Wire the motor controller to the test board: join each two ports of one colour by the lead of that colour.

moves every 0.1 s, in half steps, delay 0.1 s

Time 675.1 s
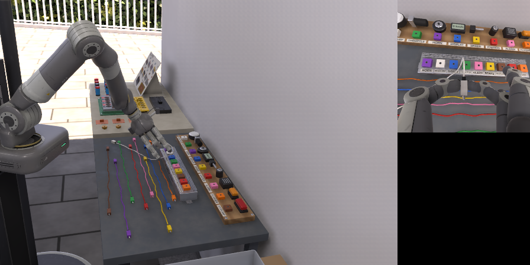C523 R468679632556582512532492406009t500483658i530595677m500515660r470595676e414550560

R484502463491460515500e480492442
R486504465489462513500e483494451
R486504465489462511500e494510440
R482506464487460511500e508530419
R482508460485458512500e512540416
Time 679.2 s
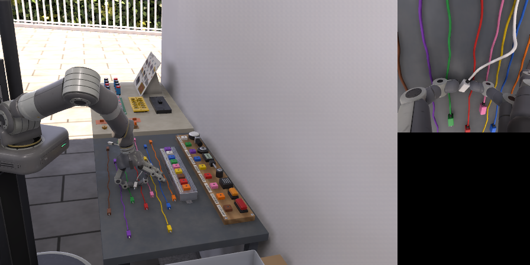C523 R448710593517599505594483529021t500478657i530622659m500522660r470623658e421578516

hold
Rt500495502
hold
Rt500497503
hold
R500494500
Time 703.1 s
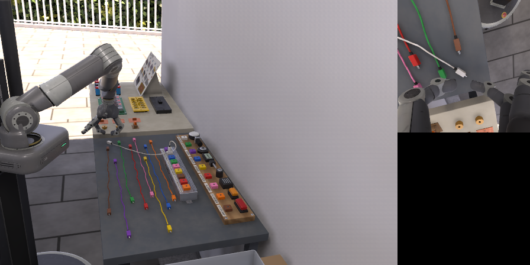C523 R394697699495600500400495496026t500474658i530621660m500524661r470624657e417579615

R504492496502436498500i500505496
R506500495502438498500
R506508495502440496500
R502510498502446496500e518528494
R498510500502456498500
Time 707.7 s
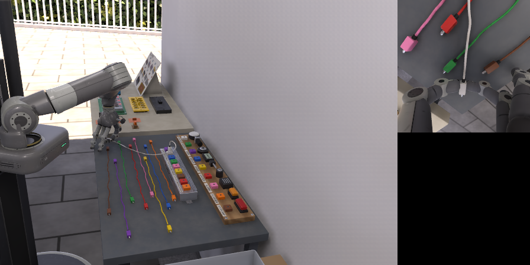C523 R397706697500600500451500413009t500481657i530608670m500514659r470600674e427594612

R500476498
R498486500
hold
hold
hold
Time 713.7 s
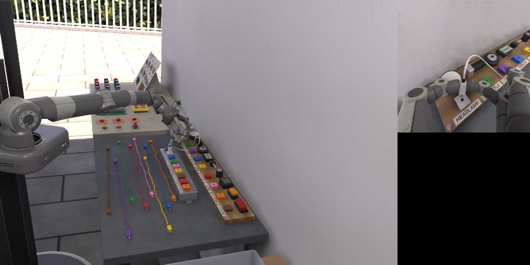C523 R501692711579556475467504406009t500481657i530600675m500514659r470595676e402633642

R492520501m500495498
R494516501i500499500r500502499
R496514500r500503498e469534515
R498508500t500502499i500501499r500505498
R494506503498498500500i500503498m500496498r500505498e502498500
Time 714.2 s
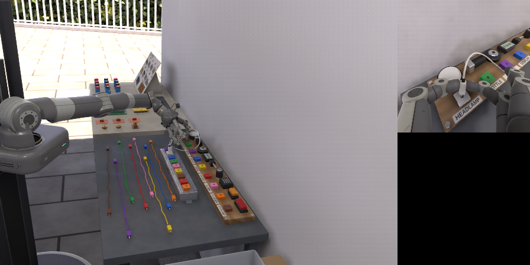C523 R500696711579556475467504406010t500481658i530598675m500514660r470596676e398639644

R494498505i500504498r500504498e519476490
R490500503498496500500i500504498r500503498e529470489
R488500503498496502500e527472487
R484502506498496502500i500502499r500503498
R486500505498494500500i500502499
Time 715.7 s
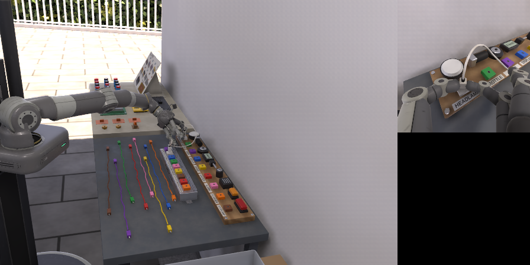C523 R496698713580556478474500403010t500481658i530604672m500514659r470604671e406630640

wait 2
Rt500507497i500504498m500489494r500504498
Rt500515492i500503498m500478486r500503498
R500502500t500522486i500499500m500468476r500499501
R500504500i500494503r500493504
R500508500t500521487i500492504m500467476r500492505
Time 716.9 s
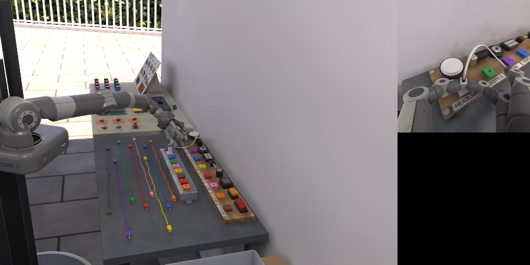C523 R496699713580556478474500404007t500483657i530596675m500513659r470597675e404633641

hold
R504522498
hold
hold
R502512500
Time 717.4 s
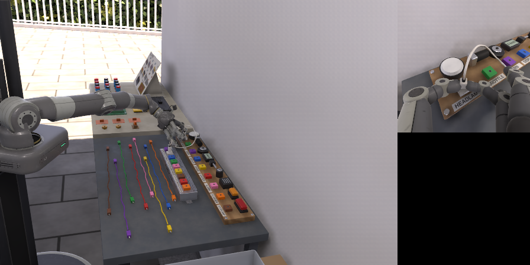C523 R496699713580555478474500403007t500483657i530596676m500514659r470595676e404634641

R500504500
R498498500
R500494500
R498494500
hold
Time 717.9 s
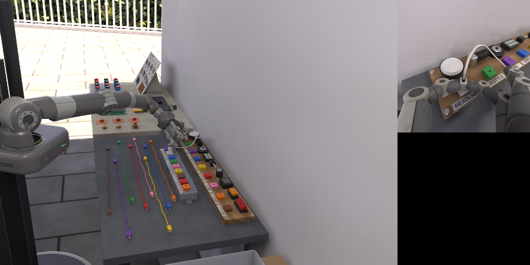C523 R496699713580556478474500403007t500483657i530596676m500513659r470595676e405632640

hold
Rt500516490m500474483r500499500
Rt500506497m500490495
Rt500499500m500500501r500501500
Rt500498500m500502500r500501500
Rt500497499m500502499
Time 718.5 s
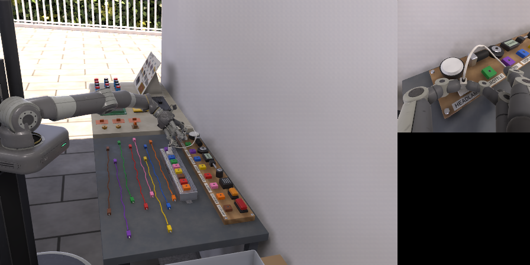C523 R496699713580556478474500403009t500482658i530596676m500514660r470595676e405632640

R500498500t500496499m500503499
Rt500492500i500514493m500508499r500514492
R500502498t500495501i500517491m500508500r500519489
Rt500498500i500519488m500505500r500523486
Ri500515489m500501500r500516488
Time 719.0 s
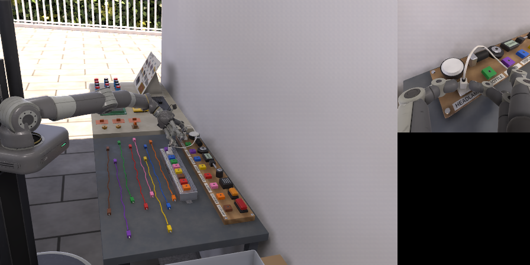C523 R496699713580556478474500403023t500475658i530606671m500522660r470606670e405631640

Ri500512490r500510492
Ri500509493r500506495
R500496500t500500501
R494482503
R487466507
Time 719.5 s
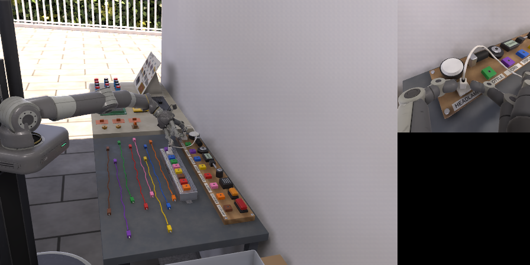C523 R496698713580556478474500403024t500475657i530624657m500523660r470624657e406631640

R476448517
R467432527
R453416529500500504500
R444402520503502512500
R437400494509512527500
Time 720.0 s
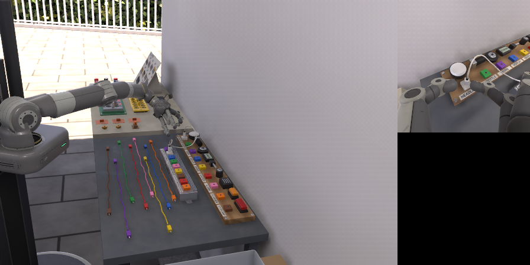C523 R488683719580557479474500403024t500475658i530624657m500523660r470624657e405620641

R429412471512522541500
R415434456517530549500
R400456450521538550500
R394476444525542550500
R394492442527542548500e554444418
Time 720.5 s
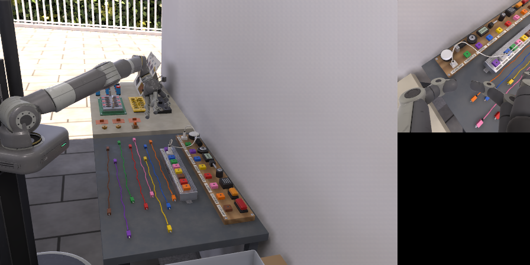C523 R465662711549584476454502411024t500475658i530624657m500523660r470624657e412597631

R396504442529542545500e559452404
R396512444530542541500e558460394
R396520444530540535500e551468390
R398528446527540527500e542474395
R398538446518542518500e522474423
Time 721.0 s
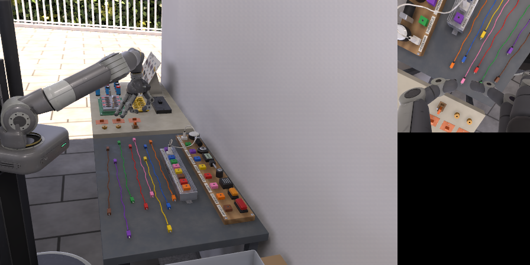C523 R435664697509599493424502435024t500475658i530624657m500523660r470624657e427583604

R398550446507542509500e504472455
R402564449501540506500e494478482
R411574455500538504500e494488499
R426580461500528502500e499502508
R443578470500514502500e504516516
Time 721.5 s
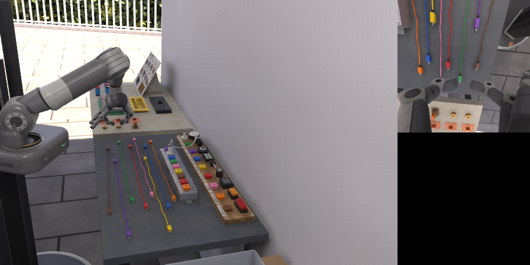C523 R408679683501600500405501470024t500475658i530624657m500523660r470624657e428576592

R462568480e508524515
R479556486500502502500e507526513
R487544493
R494532497
R498518498
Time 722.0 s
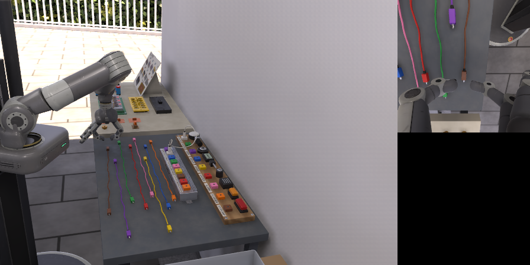C523 R398697678501600500403501477024t500475658i530624657m500523660r470624657e429581597

R500506500
hold
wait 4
R500498498
hold
hold
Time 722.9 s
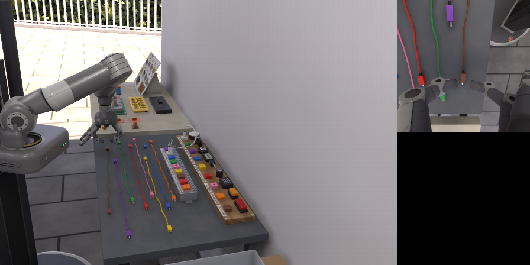C523 R397699678500600500403500476024t500475658i530624657m500523660r470624657e430582597

R502514498
R502528498
R500538500e509528509
R500540500500502502500
R500534500
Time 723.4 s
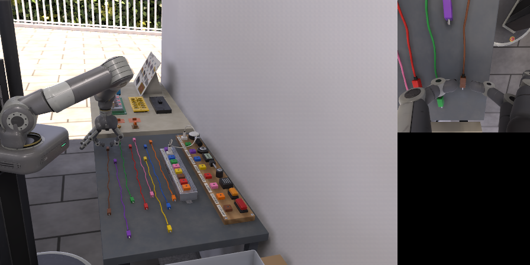C523 R398706677500600500403500477024t500475658i530624657m500523660r470624657e431586598

R500524498500500500500
R500516500
R500514500
hold
hold
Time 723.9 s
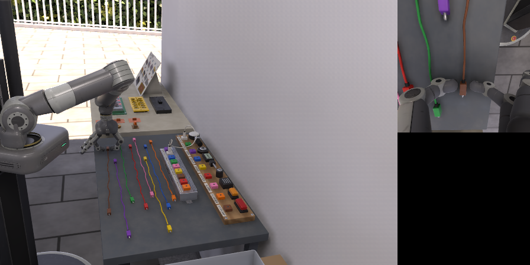C523 R398711677500600500403500477024t500476657i530624657m500523659r470624657e432590600

Rt500503501m500497501
R498504500t500504501m500496501
Rm500496501
Rt500504500m500495500
Rm500495500
Rt500503500m500495500
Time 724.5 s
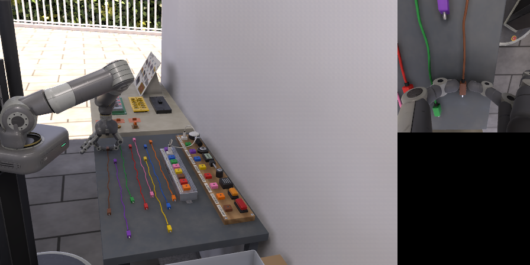C523 R398711678500600500403500477016t500479658i530624657m500518660r470624657e431590601

Rt500503501m500496501
Rt500499500m500499500
Rt500501499i500497502m500497498r500497502
Rt500502498i500493506m500494496r500493506
R502504498i500493506r500493506
Rt500504499i500492506m500493498r500492506
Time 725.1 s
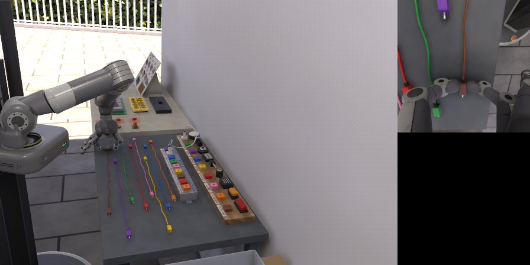C523 R397711678500600500403500477010t500481657i530621660m500515659r470621660e431590601

Ri500492506m500494498r500492506
Ri500492506r500492506
R500502500t500504499i500492505m500494498r500492505
R500496500i500492505r500492505
R500488498
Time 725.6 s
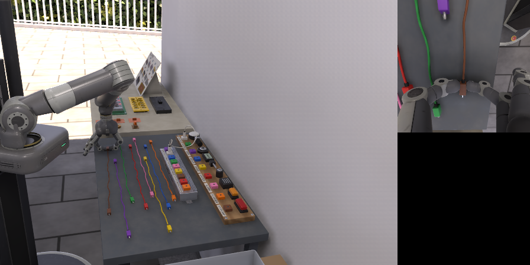C523 R398711678500600500403500477009t500481657i530610669m500514659r470610669e431590601

R500482498i500493504m500492497r500493504
R500480500e499492494
R500472500e499490492
R500462500t500505498i500497502r500496502
R500464500
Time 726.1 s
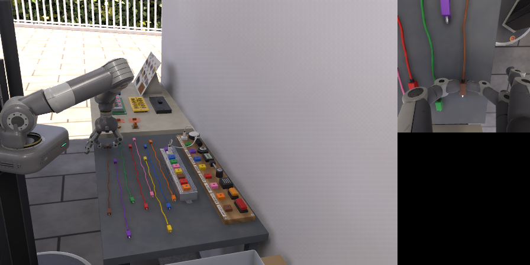C523 R398706677500600500403500477009t500481657i530601674m500514660r470601674e431587599

R498476500
R500488500i500500499r500498501
hold
hold
Ri500497501m500492496r500499500
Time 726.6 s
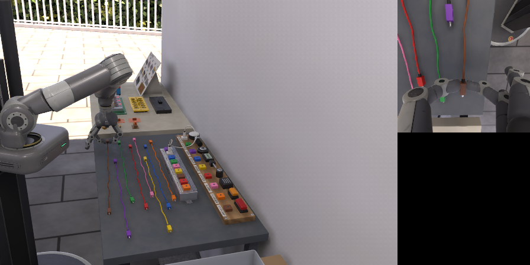C523 R398700677500600500403500477009t500482657i530598675m500514660r470597676e430583597

R500498500
R500482496
R503464492i500498501r500498500
R510448477498498498500e495468468
R518440458494496499500e496462456
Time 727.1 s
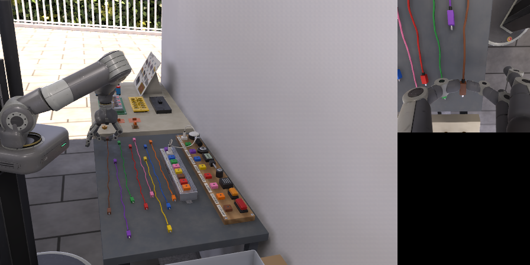C523 R398695676500600500403500477009t500482657i530596676m500514660r470595676e429580595

R532438435488492497500e493456448
R542444417481488496500e489454447
R551454408475484492500e485460453
R557464406473482491500e484466459
R563472405473482491500e486470463
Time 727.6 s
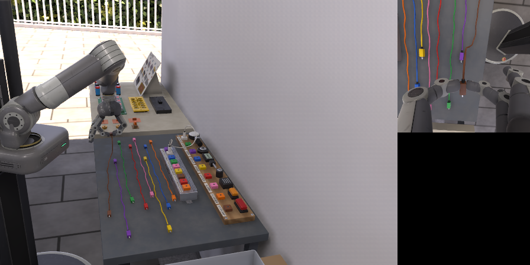C523 R409680655506599485406501466009t500482657i530595676m500514660r470594676e427568581

R569478407473482489500e487472467
R573482408473482489500e487476471
R575486410473482487500e489482471
R582490411474482484500e491486473
R584492415474482484500e493490475
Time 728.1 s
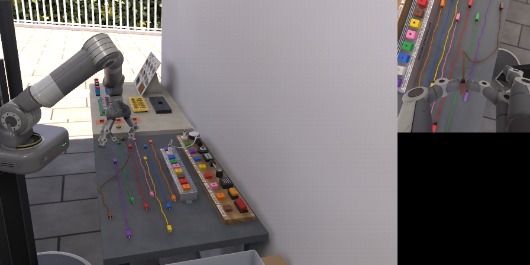C523 R429674629521591465413500450009t500482657i530595676m500514660r470594676e424561570

R587494421474482484500e498496478
R591498425476482484500e502502478
R598500430478482482500e508508479
R602502437478480480500e512516483
R607506449478480480500e519524488
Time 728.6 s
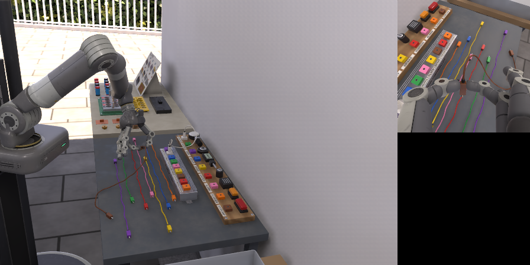C523 R455673608540578452424500435009t500482657i530595676m500514660r470594676e424561562

R610510459480480480500e525532489
R613516467482480480500e529542493
R612522473484482480500t500504499m500492495e532550495
R605528481486486483500e534556495
R593534489491490487500e532558495
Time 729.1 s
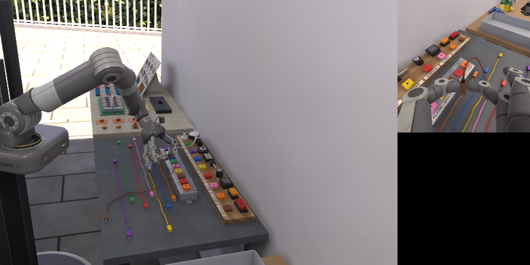C523 R486677598561560448435499424009t500481657i530595676m500514660r470594676e431571559

R572536495e526550497
R548538497e522544498
R528534499e516536498
R514528501
R504516500
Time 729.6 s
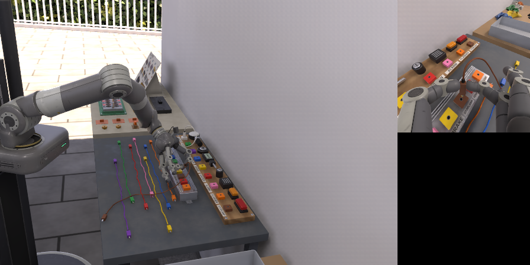C523 R501686597565556448438500422009t500481658i530595676m500514660r470594676e438584558

hold
R500500500
R500500502500498500500
hold
R500500500
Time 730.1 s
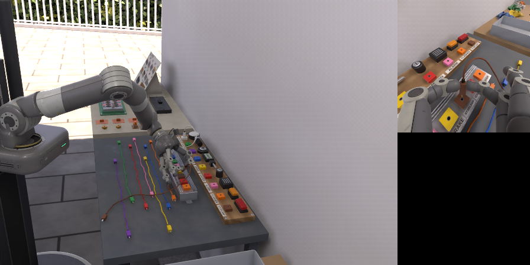C523 R501688597565556449438500421009t500481658i530595676m500514660r470594676e438586558

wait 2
R500510500t500503499m500494497
R498518502
R498520504i500501500m500495497r500502500
R498518504t500502499i500502499r500503499
R496514500i500504498r500504498
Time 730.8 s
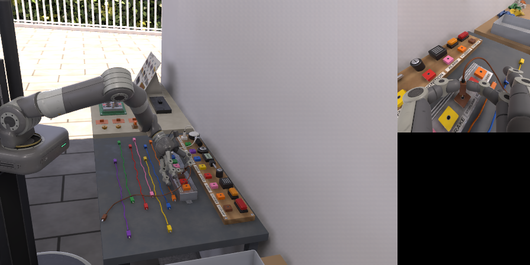C523 R501691598565556449439500421009t500481658i530595676m500514660r470595676e439588560

R496508500i500504498r500504498
R494504503i500505498r500505498
R493502507i500504498m500496498r500504498
R489502509i500503498r500503498e502504504
R489500509i500502498r500502499
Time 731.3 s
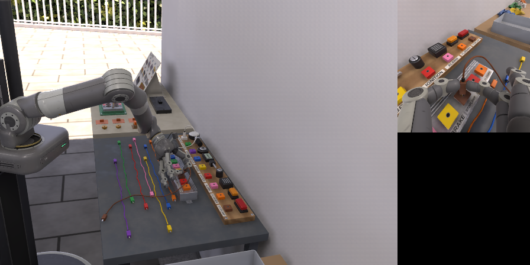C523 R500693598565556449439500421010t500481658i530601673m500514659r470601673e439589561

R489500507i500502499r500502499
R489502509i500502499r500502499
R491504509
R492504505
R498504500
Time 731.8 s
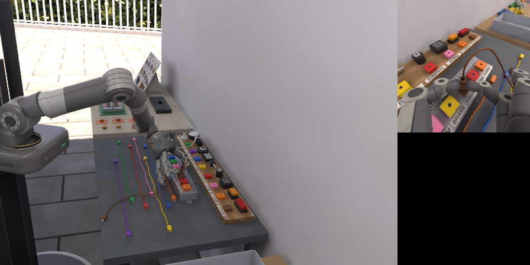C523 R497693601565556449439500421010t500481658i530604672m500514660r470604672e440589563

R504502498
R504502496500502500500
R502502498
hold
hold
